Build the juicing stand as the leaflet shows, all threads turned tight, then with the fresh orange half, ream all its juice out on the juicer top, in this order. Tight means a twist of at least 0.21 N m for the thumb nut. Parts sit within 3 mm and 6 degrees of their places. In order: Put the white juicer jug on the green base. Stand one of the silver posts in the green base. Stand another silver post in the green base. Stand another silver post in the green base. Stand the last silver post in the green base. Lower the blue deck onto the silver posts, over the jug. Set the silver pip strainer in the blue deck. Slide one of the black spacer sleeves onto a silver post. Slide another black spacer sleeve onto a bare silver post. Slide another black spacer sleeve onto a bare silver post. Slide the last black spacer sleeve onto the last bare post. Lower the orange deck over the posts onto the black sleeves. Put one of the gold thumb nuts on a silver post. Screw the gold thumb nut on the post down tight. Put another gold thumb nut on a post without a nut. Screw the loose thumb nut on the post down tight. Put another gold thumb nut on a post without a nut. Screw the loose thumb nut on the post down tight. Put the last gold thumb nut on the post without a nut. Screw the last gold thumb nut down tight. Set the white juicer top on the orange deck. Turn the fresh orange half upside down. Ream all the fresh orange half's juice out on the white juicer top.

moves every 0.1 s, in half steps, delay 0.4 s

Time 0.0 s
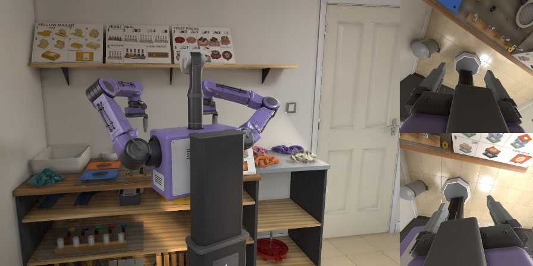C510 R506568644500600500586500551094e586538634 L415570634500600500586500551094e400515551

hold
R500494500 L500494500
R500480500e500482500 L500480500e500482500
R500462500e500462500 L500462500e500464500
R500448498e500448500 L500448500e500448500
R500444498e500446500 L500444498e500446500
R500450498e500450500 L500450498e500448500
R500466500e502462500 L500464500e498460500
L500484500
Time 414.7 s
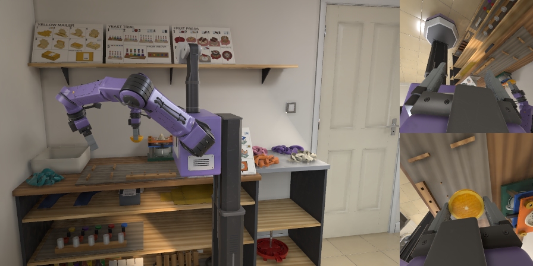C510 R396594714500600500490500600077e422507641 L385569561521589541447475581094e447512498

L499524554531474478500
L498526551529474477500
L496526550529474477500
R500498500 L496526550531474478500
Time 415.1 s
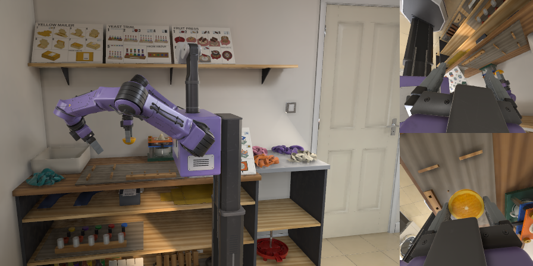C510 R388596709500600500490500600077e420510638 L384574569525578558434470569094e443517496

L495524552531474478500
L496524550531474478500e481554483
L494524550531476478500e483558484
L494524550531474478500e485558485
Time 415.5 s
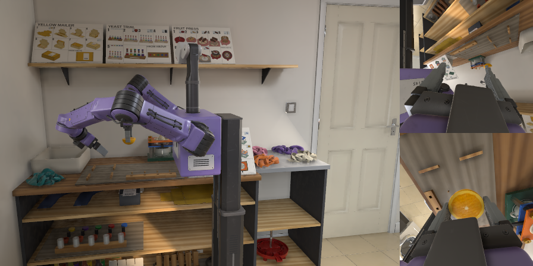C510 R388596709500600500490500600077e420510638 L384578579524562574420470552094e439524494

L494526550531474478500e486560488
L494526550531474478500e485566489
L494524550531474478500
L493524547531474478500
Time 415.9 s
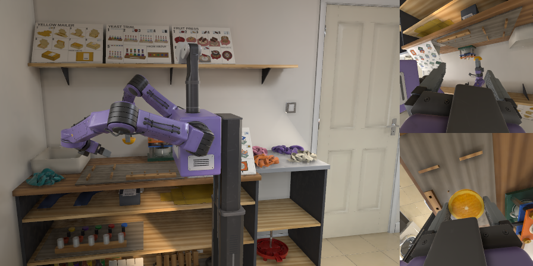C510 R388596709500600500490500600077e420510638 L383583589518542589408474531094e436533492

L491524546531474478500
L492524544530476480500
L491524542527476481500
L493520536525478482500
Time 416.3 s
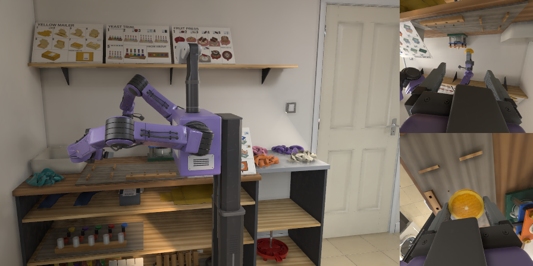C510 R388596709500600500490500600077e420509638 L382588598508523597402483512094e434544490

L497514523
L500506511509492495500
L499500502503498499500
hold
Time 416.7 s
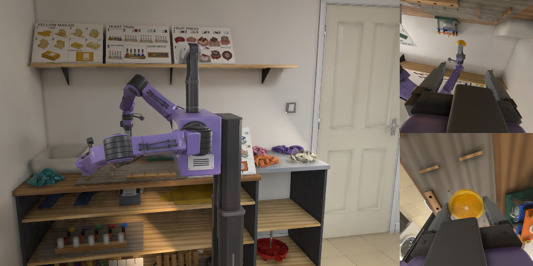C510 R388596709500600500490500600077e420509638 L380592606495505600400496495094e432558490

hold
hold
Re515484515
Re532466533
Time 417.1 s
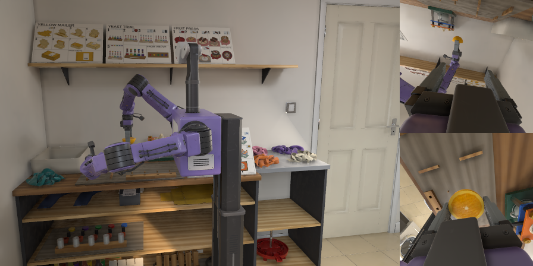C510 R388596709500600500490500600077e420509638 L380593608490500600400500490094e432565490

Re545454547
Re549454553
Re551458558
Re550464558
hold
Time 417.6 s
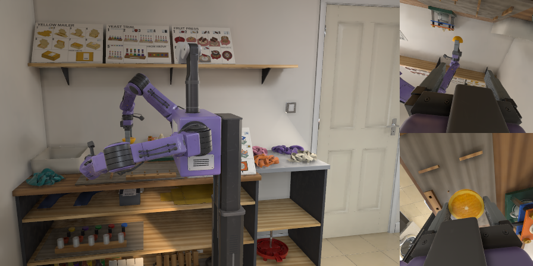C510 R388596709500600500490500600077e422507640 L380593608491500600400500491094e432565490

Re518490520
hold
hold
hold
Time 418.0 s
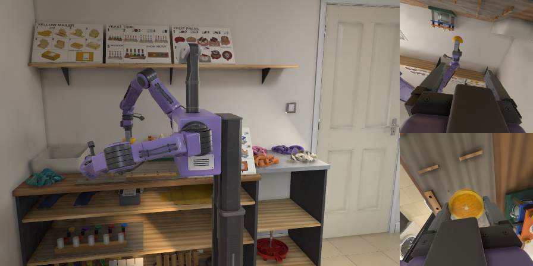C510 R388596709500600500491500600077e431499650 L380593608491500600400500491094e432565490

R497498477 L501498513
R491498453 L500498526
R482498419 L497500542
R479498396 L495500552
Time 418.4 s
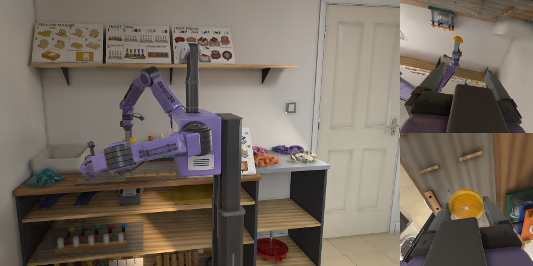C510 R388596709500600500490500600077e433498653 L380593608491500600400500491094e432565490

R474498381 L494500567
R474498376 L493498575
R473500374e512502425 L493500579
R474500374e514506426 L494500578
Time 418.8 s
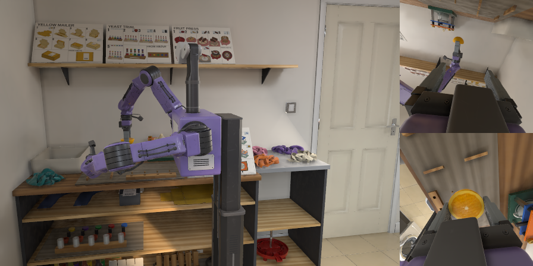C510 R386596702500600500491500600077e434497648 L380593612491500600400500491094e431565493

R473500378 L495500569
R475498383 L495500559
R481498405e514502467 L497498544
R485498431e514496488 L498498532
